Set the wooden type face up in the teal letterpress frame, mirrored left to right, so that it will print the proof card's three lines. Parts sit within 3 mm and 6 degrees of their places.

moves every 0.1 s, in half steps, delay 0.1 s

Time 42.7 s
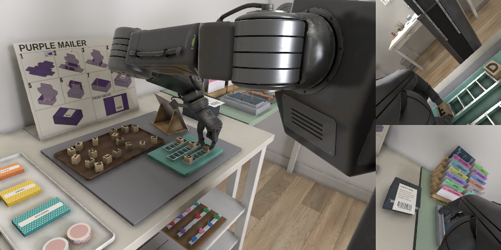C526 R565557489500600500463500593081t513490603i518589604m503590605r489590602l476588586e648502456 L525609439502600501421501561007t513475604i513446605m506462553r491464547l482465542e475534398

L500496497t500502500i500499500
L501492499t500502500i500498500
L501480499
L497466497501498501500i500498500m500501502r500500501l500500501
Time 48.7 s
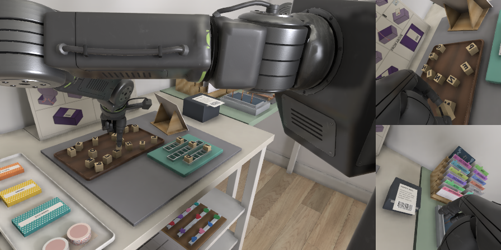C526 R564557489500600500463500593081t513490603i518589604m503590605r489590602l476588586e648502456 L464600421503599488530487405007t513475604i513447605m505463553r492466548l482466544e452521336

L656496539507438502500e508522642
L650500536511442503500e519524654
L640502531513446505500r500499499l500499499e536520666
L629508528512452508500e557474692
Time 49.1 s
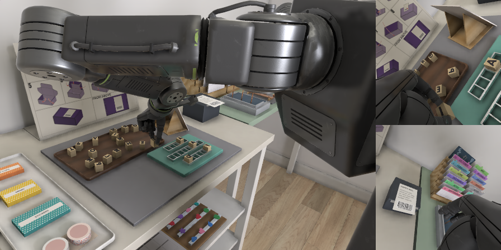C526 R564557489500600500463500593081t513490603i518589604m503590605r489590602l476588586e648502456 L488600427505600492559491420007t513475604i513447605m505463553r492466548l482466544e452524356

L607512521511460509500e580438699
L574514516509468510500e591418675
L539510507e573438615
L517504501e543466558
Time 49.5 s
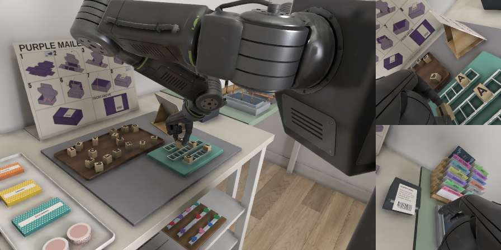C526 R564557489500600500463500593081t513490603i518589604m503590605r489590602l476588586e648502456 L505602431502600499575498434007t513475604i513447605m505463553r492465547l482465543e463519386

L504498499503496503500
L500498497
hold
hold
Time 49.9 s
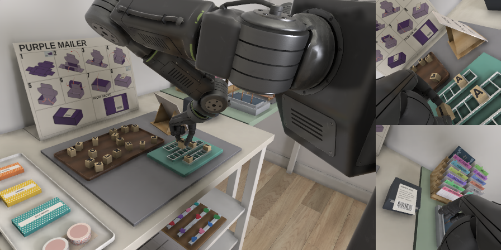C526 R564557489500600500463500593081t513490603i518589604m503590605r489590602l476588586e648502456 L506602431500600500577500436007t513475604i513447605m505463553r492465547l482465543e468514393

L500514500497498500500
L499526501496498501500
L497530500496498501500
L497526500
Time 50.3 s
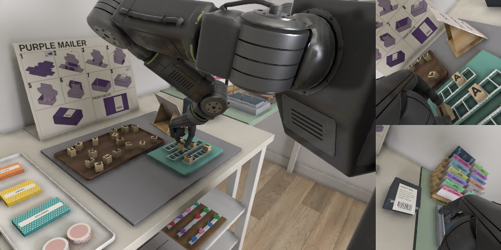C526 R564557489500600500463500593081t513490603i518589604m503590605r489590602l476588586e648502456 L506605432500600499578500437007t513475604i513447605m505463553r492465547l482465543e468516393

L499522499
L501518499
L501512499
hold
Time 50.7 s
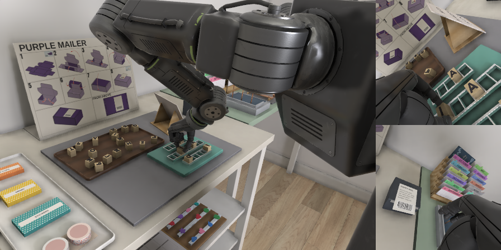C526 R564557489500600500463500593081t513490603i518589604m503590605r489590602l476588586e648502456 L505609432499600498578499437007t513475604i513447605m505463553r492465547l482465543e469518394

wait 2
Lt501494499i501506499
Lt500500501i500501500
Lt500501500i500499500
L500498497t500501500i500498500
Lt500502499
L500492497t500503500i500497500
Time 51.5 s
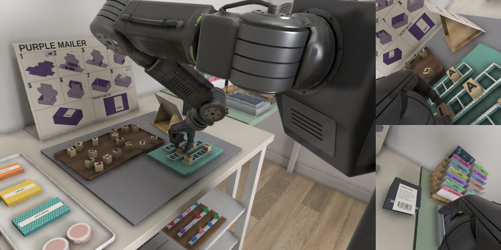C526 R564557489500600500463500593081t513490603i518589604m503590605r489590602l476588586e648502456 L505609432499600498578499437010t512477605i513445606m505463553r492465547l482465543e469519395

L500480497t500502500
L497466500499502499500m500501504r500500501l500500502e495474491
L480462508495516494500m500501506r500501505l500502504e477456469
L455466519488534487500m500500507r500501504l500501503e457460436
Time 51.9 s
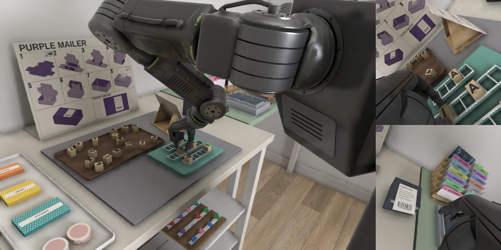C526 R564557489500600500463500593081t513490603i518589604m503590605r489590602l476588586e648502456 L505608432499600498578499437013t512479605i513443606m505463553r492465547l482465543e469517394

L418474538479564484500t500501500m500500505l501502504e434478393
L386482551475588482500m500500504r500501503l500500502e429498373
L367488560481606485500m500500502e442516384
L359490562488612490500l500500501e465516421
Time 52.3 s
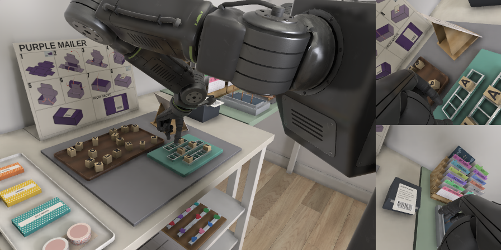C526 R565557489500600500463500593081t513490603i518589604m503590605r489590602l476588586e648503456 L498603435504599489562489423013t512479605i513442606m506464560r492466551l482467547e460513381

L366492561499608493500r500500502l501501502e483510458
L376492557507600496500m500500501e492522483
L383494556514592498500e498546491
L386500553520590498500e501582499
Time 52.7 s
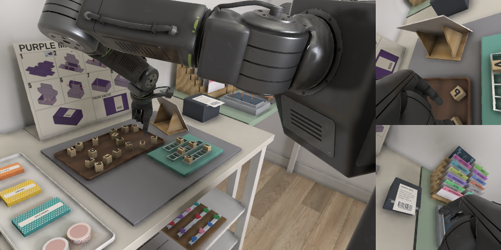C526 R564557489500600500463500593081t513490603i518589604m503590605r489590602l476588586e648502456 L474602445500597478501478403014t512480605i513442606m506464562r492467555l482467549e456515371

L386504551524590494500e512606516
L396512541527584488500e527612532
L414522530527572486500e542602551
L443524518523550487500e540574555
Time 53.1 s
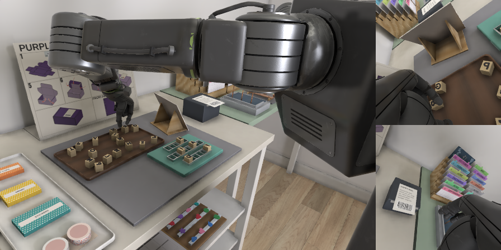C526 R564557489500600500463500593081t513490603i518589604m503590605r489590602l476588586e648502456 L455602455495599489455488412014t512480605i513442606m506464563r492467555l482467550e457529372

L471518507516528491500
hold
hold
hold
